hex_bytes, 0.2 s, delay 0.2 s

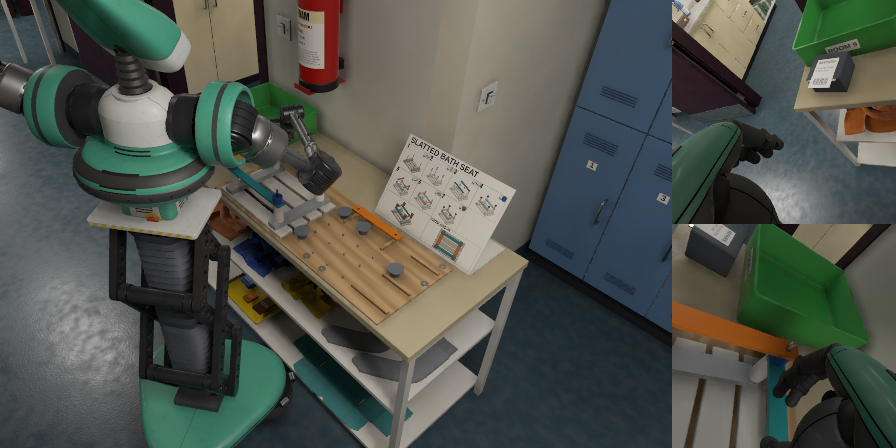R -171 1026 1606, -1 100 0, -31 0 95, 35, tips 15 22 124, 23 73 125, 6 72 125, -10 40 66, -22 39 60. L -753 889 1510, 0 100 -1, -17 0 -99, 96, tips 15 12 123, 21 -106 124, 4 -106 125, -13 -107 122, -28 -104 102. Base. Camera 1220, 1 65 76, 100 -2 0

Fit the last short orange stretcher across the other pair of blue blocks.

63E6C67F58058019D59FF800800800800800800800800800800800800800800800800800800800800800000800800800800800800800800800800800800800800800800800800
